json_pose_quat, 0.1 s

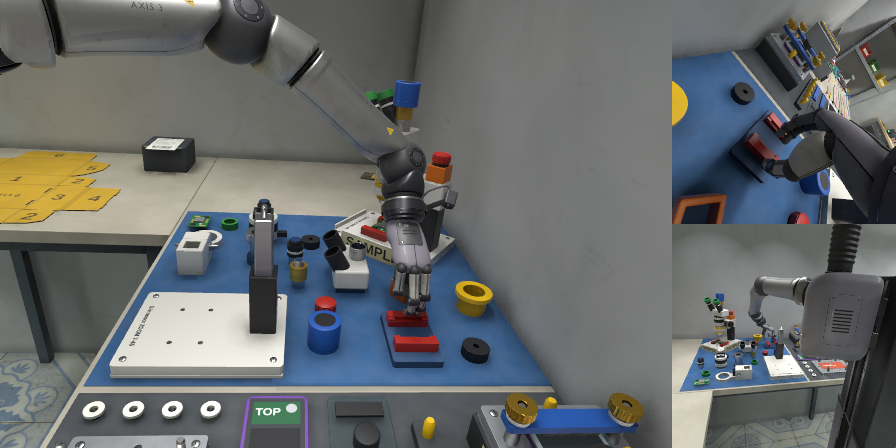R 287 -602 53, 0 0 -100, -95 -32 0, 33, tips 12 17 104, 19 62 105, 5 62 105, -9 34 56. Base. Camera -267 -604 413, 89 19 -42, 24 -97 7
{"arm": {"position": [0.287, -0.602, 0.053], "rotation": [0.000, 0.812, -0.583, -0.002], "gripper": 0.033, "thumb": [0.012, 0.017, 0.104], "index": [0.019, 0.062, 0.105], "middle": [0.005, 0.062, 0.105], "ring": [-0.009, 0.034, 0.056]}, "base": [0.000, 0.000, 0.000]}

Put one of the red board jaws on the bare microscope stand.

{"arm": {"position": [0.287, -0.603, 0.037], "rotation": [0.000, 0.810, -0.587, -0.002], "gripper": 0.032, "thumb": [0.013, 0.016, 0.104], "index": [0.019, 0.061, 0.105]}}
